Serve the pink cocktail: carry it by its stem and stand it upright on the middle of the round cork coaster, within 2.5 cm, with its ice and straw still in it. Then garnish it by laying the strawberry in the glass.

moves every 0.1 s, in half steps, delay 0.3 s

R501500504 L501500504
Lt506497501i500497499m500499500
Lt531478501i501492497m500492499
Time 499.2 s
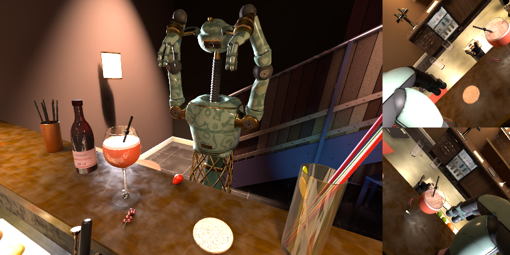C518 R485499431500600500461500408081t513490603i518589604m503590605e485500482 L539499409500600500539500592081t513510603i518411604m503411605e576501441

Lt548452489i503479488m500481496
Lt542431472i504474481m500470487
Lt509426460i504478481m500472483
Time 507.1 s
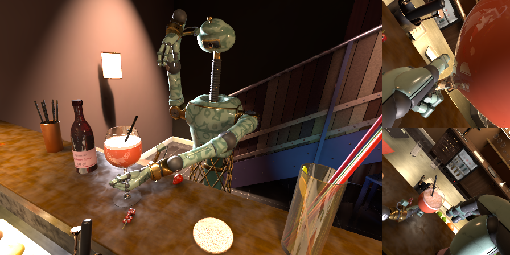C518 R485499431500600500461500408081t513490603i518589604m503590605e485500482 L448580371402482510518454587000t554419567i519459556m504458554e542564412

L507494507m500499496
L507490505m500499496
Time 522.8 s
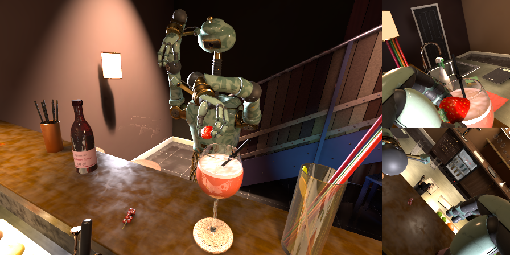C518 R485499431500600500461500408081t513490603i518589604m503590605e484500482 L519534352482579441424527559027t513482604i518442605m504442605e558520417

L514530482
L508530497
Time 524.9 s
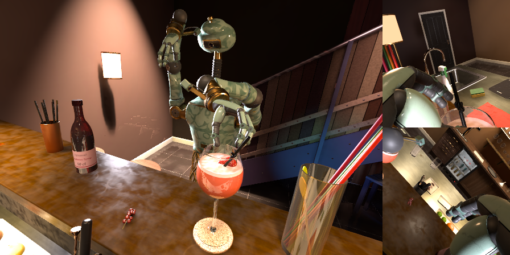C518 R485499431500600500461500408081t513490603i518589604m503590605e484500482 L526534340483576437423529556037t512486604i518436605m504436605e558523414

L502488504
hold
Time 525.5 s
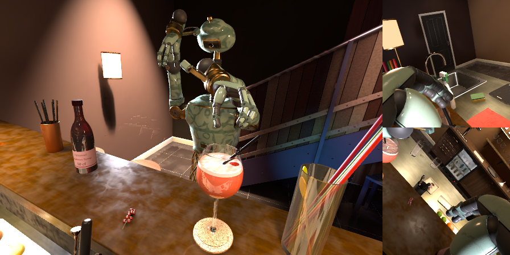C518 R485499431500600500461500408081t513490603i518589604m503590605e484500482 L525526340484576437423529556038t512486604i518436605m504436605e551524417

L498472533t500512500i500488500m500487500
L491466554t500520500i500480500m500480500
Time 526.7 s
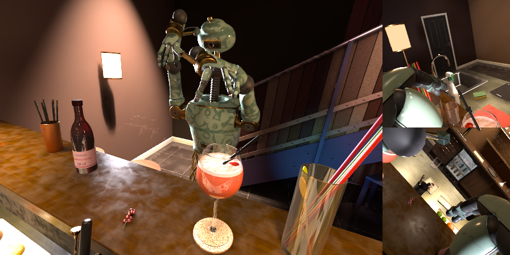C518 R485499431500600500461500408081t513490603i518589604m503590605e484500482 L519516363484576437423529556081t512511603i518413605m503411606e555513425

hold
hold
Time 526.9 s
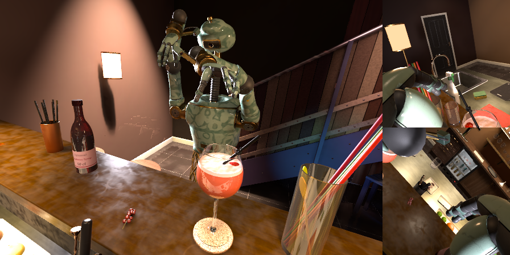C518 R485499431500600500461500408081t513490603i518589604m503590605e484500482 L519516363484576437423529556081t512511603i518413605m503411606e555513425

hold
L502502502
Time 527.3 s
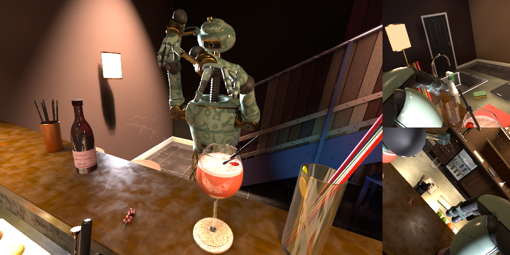C518 R485499431500600500461500408081t513490603i518589604m503590605e484500482 L519516363483576437422529556081t512511603i518413605m503411606e555513425

hold
hold
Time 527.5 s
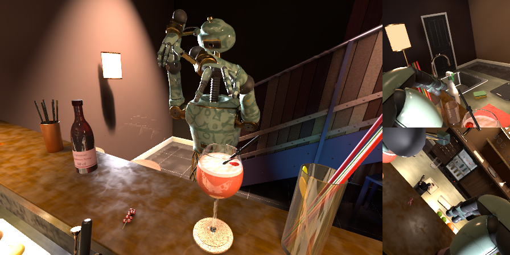C518 R485499431500600500461500408081t513490603i518589604m503590605e484500482 L519516363483576437423529556081t512511603i518413605m503411606e555513425

hold
hold
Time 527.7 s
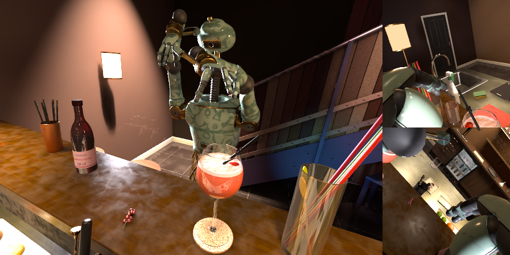C518 R485499431500600500461500408081t513490603i518589604m503590605e484500482 L519516363484576437423529556081t512511603i518413605m503411606e555513425

hold
hold
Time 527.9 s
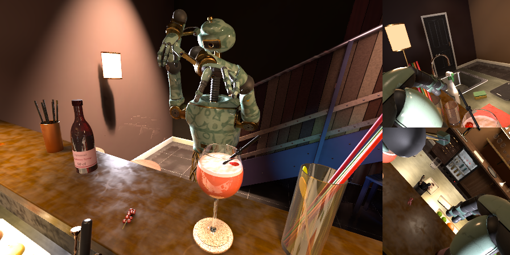C518 R485499431500600500461500408081t513490603i518589604m503590605e484500482 L519516363483576437423529556081t512511603i518413605m503411606e555513425

hold
L502502504
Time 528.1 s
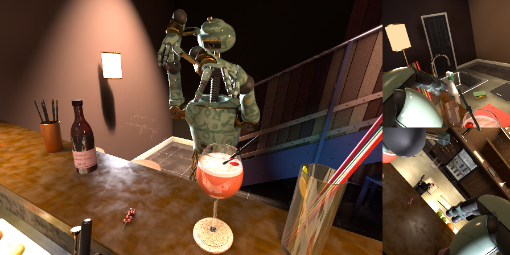C518 R485499431500600500461500408081t513490603i518589604m503590605e484500482 L519516363483576437423529556081t512511603i518413605m503411606e555513425

hold
hold
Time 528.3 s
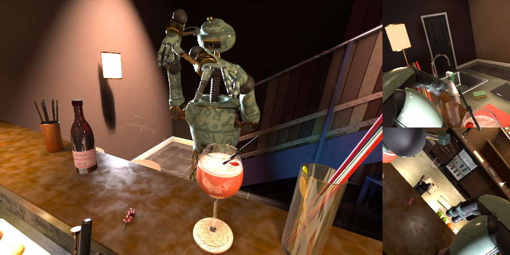C518 R485499431500600500461500408081t513490603i518589604m503590605e484500482 L519516363483576437423529556081t512511603i518413605m503411606e555513425

done
